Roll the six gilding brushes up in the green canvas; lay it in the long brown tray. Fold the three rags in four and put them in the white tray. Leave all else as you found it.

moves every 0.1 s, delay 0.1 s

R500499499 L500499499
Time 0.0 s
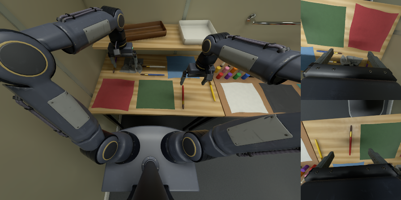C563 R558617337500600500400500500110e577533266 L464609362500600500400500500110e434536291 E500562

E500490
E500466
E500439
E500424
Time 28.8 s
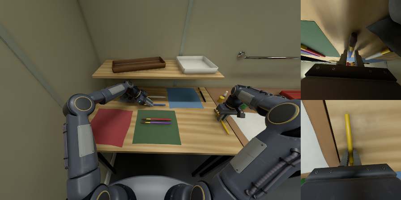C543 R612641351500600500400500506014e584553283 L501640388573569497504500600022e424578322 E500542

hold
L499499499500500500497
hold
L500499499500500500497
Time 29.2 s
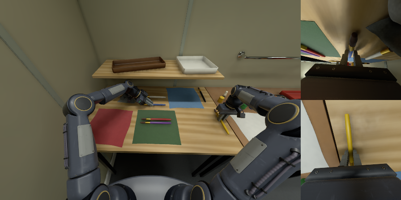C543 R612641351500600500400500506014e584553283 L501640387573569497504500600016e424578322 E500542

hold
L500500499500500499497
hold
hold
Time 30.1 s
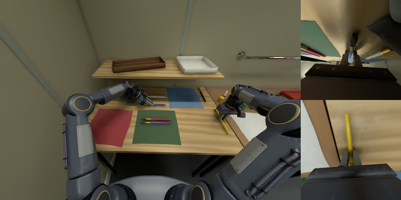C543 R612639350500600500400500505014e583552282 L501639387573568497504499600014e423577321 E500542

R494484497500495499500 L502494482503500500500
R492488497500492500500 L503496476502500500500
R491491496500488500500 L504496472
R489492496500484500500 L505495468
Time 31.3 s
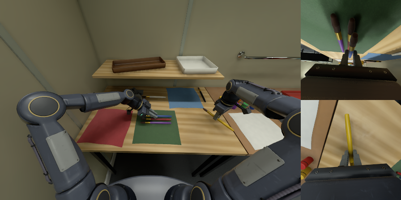C543 R595630346500600500417500444014e580547272 L506633351573568498503500600014e415559301 E500542

R476497492500482500500 L501504494
R476498492500484500500 L500504497
R479499493500486500500 L499504498
R483498495500489500500 L499503499
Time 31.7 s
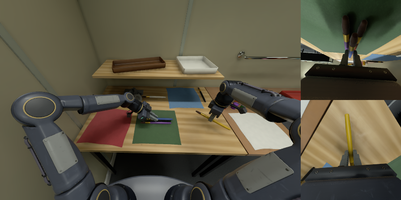C543 R589621345500600500435500424014e583537270 L510627350573568499502500600014e419551301 E500542

R488499496500493500500
R493499497500496500500 L500500499
R496499498500498500500
hold
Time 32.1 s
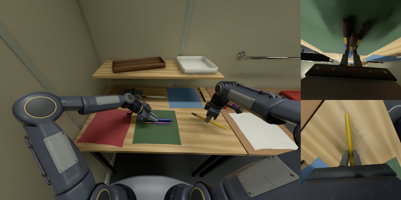C543 R585621343500600500442500418014e582537269 L510628350573568499502500600014e419552301 E500542

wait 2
L500499499500500500507
hold
L499500500
L499500500
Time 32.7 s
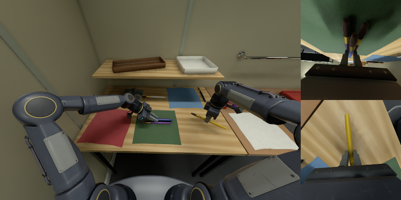C543 R585621343500600500443500418014e582537269 L510628350573568499502500600021e419552301 E500542

hold
hold
hold
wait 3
L500496499500500501500
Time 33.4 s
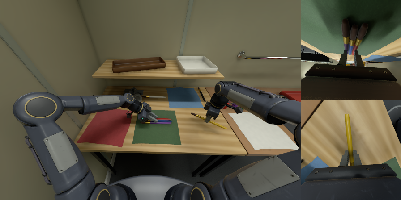C543 R585621343500600500443500418014e582537269 L510628350573568499502500600021e419552301 E500542

L499493499500500502500
L497488499500500503500
L495486499500500505500
L492486500501500508500
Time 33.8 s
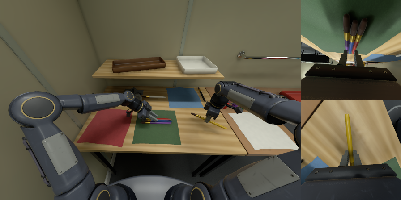C543 R585621343500600500443500418014e582537269 L509624350570572498502500600021e421549298 E500542

L487487501501500511500
L479488502500500515500
L471489504500500518500
L462490506501500519500
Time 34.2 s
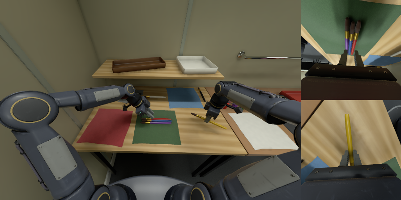C543 R585621343500600500443500418014e582537269 L501619352553585499502500600021e425543293 E500542

L456491507501500518500
L450492509500500517500
L450494509500500516500
L454497508500500514500
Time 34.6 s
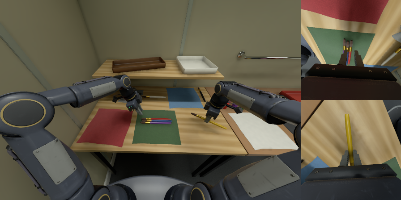C543 R581629342500600500442500419014e578545267 L477623355530595499503500600021e421549289 E500542

L461498506500500511500
L472499504501500507500
L481499503501501505500
L491499501500500503500
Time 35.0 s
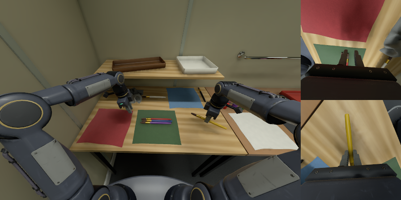C543 R585621343500600500443500418014e582537269 L468615358518598500502499600021e425541288 E500542

L497500500
hold
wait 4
L501499499
hold
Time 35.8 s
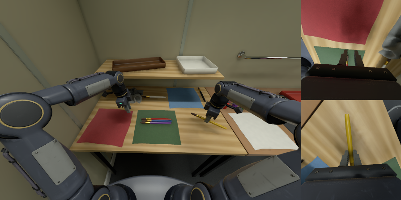C543 R585621343500600500443500418014e582537269 L467615358517599500502500600021e425541288 E500542

hold
hold
R489499499500498500500
R476500500500496500500
R462499502500494500500
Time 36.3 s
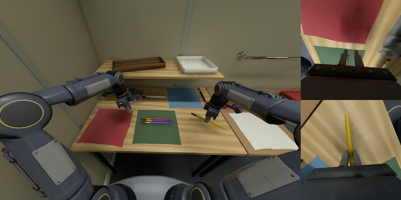C543 R583621343500600500444500417014e582537269 L467615358517599500502500600021e425541288 E500542

R451499503500493500500
R445500503500491500500
R445500502500491500500
R448499502500491500500
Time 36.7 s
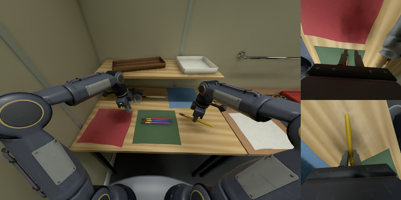C543 R561621345501600500454500411014e579537274 L467615358517599500502500600021e425541288 E500542

R452499502500491501500
R453500502501490501500
R456500502501490500500
R460500502500491500500
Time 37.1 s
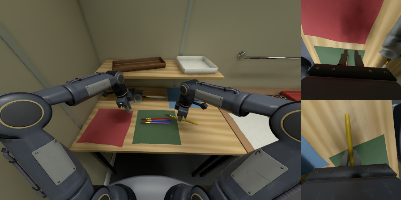C543 R540621346500600500467500406014e575538282 L467615358517599500502500600021e425541288 E500542

R463500502500491501500
R466500502500491501500e491506519
R469500502500491500500
R473500502500491500500
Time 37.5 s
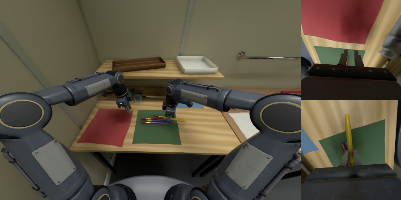C543 R524621347500600500480500402014e571540289 L467615358517599500502500600021e425541288 E500542

R475500501500490500500
R478501501500490500500
R480502501501491501500
R485506501501495501500
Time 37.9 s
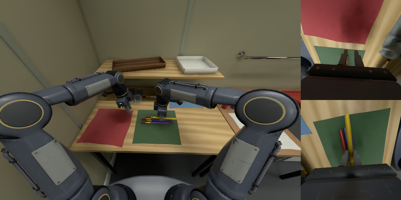C543 R515622348501600500493500400014e567541294 L467615358517598500502500600021e425541288 E500542

R489510500
R494511500
R498510499500500500500
R501508499
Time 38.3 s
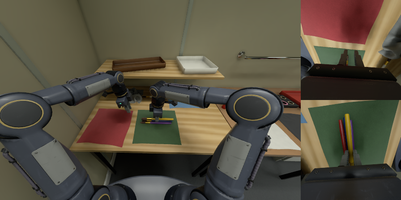C543 R510626348500600500497500400014e564543297 L467615358517598500502500600021e425541288 E500542

R501507499
R500504500
R500502500
R500501499
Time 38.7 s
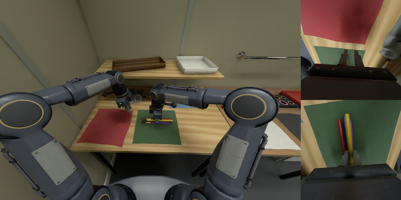C543 R510629348500600500497500400014e564543298 L467615358517598500502500600021e425541288 E500542

hold
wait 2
R500500499500500500507
hold
hold
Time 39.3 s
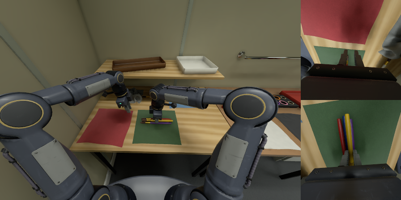C543 R510629348500600500497500400014e564544298 L467615358517598500502500600021e425541288 E500542

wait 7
R501500499
hold
hold
R501499500
hold
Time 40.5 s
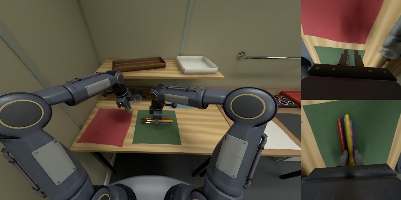C543 R510630348500600500497500400021e564544298 L467615358517598500502500600021e425541288 E500542

hold
R500496499
R500492499
R501487499
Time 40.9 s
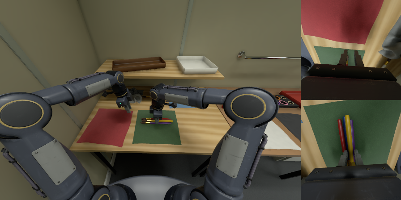C543 R510628348500600500497500400021e564543298 L467615358517598500502500600021e425541288 E500542

R502484499
R503484499500501500500
R504487499500502500500
R503492499
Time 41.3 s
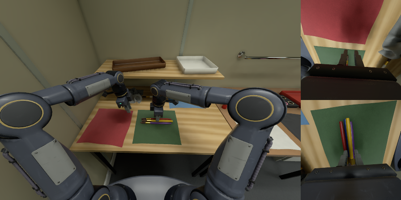C543 R511622348500600500496500400021e565542295 L467615358517598500502500600021e425541288 E500542

hold
hold
hold
R507497501501507502509
R516494503502515504500
